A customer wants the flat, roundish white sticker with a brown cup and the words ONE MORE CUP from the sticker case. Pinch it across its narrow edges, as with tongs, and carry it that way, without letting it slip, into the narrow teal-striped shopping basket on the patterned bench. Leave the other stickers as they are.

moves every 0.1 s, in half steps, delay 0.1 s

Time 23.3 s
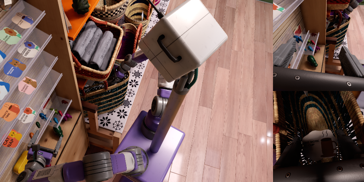C556 R480843498438576481475503597076e564744489 L425764364508533594596523483094e486710314

R481532492501500496500
R483532493501498496500
R481532492501498496500
R483534493501498496500
R484534491501498496500
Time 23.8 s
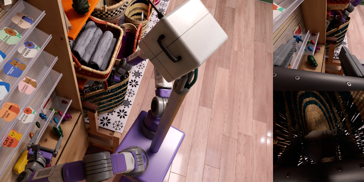C556 R475852496441579481474504596076e556749492 L425764364508533594596523483094e486710314

R484536491501498496500
R484538491501498496500
R484540491499496494500
R487536494499496494500
R490530493501498496500
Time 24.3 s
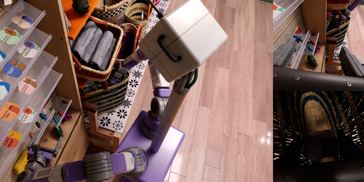C556 R470862494445581479471505596076e547756493 L425764364508533594596523483094e486710314

R495516497
R498504499
hold
hold
R498514499501498498500e496512502
R495530497501496496500e484522501
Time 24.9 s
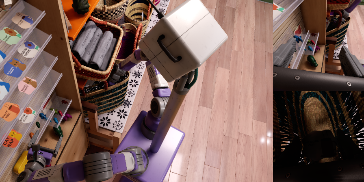C556 R469866493447582479470505595076e544758493 L425764364508533594596523483094e486710314

R493540493502494494500e476528500
R493546493502492494500e468530497
R493548493502492494500e466534496
R493548493500494493500e467534495
R493548493501494491500e468534493
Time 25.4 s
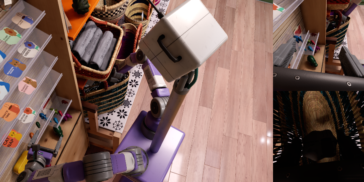C556 R467877491453585477465506593076e537767493 L425764364508533594596523483094e486710314

R495548494503492492500e465534491
R496548492503492492500e468534490
R496548492501492491500e469536488
R497550493501492491500e464536485
R497548493501492491500e466534482
